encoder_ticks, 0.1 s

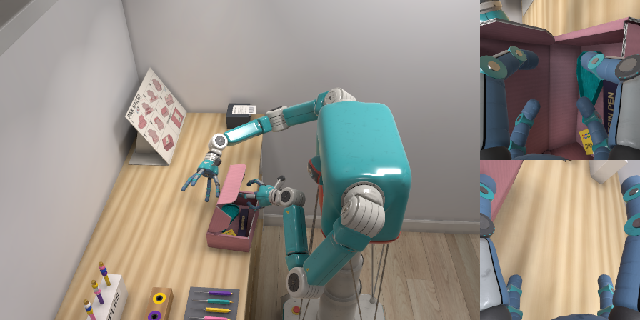R joints 44 38 -43 79 108 -44 37, 559 -86 972, 26 87 -41, 94 -33 -10, 126, tips 0 -74 122, 73 0 123, 0 73 123, -73 0 123. L joints 27 11 -65 121 -15 -70 106, 370 -75 971, 73 -54 -43, -69 -56 -46, 61, tips 0 34 123, 35 0 123, 0 -40 123, -34 0 123. Torso joints 514. Base. Camera 268 1186 2196, 8 -76 -64, -100 -6 -5
2547,2475,1559,2951,3275,1552,2464,126,0,-74,122,73,0,123,0,73,123,-73,0,123,2352,2178,1313,3421,1881,1249,3249,61,0,34,123,35,0,123,0,-40,123,-34,0,123,514,0,0,2048

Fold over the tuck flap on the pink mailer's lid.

2542,2478,1561,2964,3266,1554,2437,126,0,-75,122,73,0,123,0,73,123,-73,0,123,2357,2172,1327,3426,1941,1213,3250,59,0,34,123,35,0,123,0,-37,123,-35,0,123,513,0,0,2048
